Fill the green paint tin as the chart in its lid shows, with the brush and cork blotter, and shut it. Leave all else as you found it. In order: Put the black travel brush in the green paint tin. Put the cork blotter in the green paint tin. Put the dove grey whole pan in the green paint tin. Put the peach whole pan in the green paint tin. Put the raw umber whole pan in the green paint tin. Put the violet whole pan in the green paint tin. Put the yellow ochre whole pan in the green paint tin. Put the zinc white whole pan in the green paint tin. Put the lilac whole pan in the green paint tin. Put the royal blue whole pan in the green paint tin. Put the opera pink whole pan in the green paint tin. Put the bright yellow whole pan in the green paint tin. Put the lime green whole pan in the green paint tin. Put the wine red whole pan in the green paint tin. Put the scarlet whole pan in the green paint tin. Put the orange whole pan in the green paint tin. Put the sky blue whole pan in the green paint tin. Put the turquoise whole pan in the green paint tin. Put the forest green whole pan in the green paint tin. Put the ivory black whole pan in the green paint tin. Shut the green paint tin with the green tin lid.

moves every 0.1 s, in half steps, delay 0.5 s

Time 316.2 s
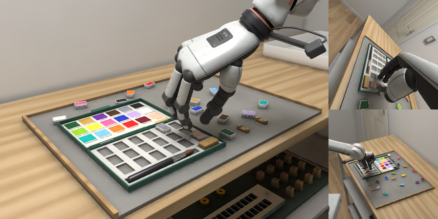C524 R516570392485596525405493471020t521546676i534588678m509587678r486559591l469556584e610471312

R529492538490550497500
R530494540488552499500
R530498540488552501500
R532500539490552501500
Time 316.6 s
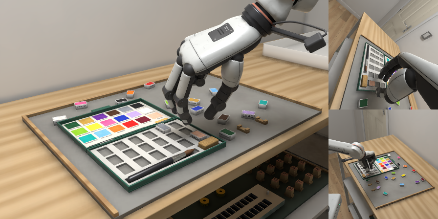C524 R517567395488596524402493481029t521541677i534592678m509592678r486558593l469555584e611471310

R531504537490550501500
R529506538490548503500
R529508538492548503500
R529512534494544503500
